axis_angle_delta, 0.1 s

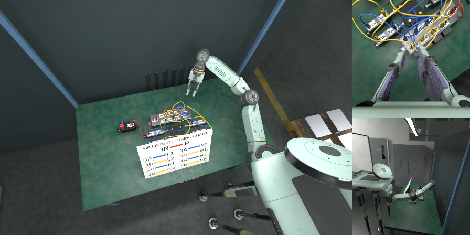R 745 232 209, -35 26 -90, 59 80 0, 27. Base. Camera 173 583 1189, 39 -19 -90, -28 -96 8

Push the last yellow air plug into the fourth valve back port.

done
